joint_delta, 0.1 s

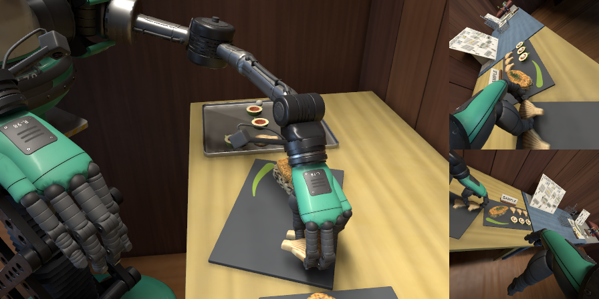R joints 84 63 -65 128 62 -87 61, 466 -183 226, 0 0 -100, 100 0 0, 96, tips 15 -12 123, 21 106 124, 4 106 125, -13 107 122, -28 104 102. L joints 79 27 -80 65 82 -50 -12, 643 69 55, -1 1 -100, -69 72 1, 39, tips 15 -19 124, 24 -73 125, 6 -73 125, -10 -43 55, -22 -42 51. Torso joints 258. Base. Camera 773 -359 504, -47 72 -51, 85 52 -4

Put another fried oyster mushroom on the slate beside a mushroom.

R500500500500501500500500 L492496499493494512497485t500490498i499505499m500504499r500500500l500500500
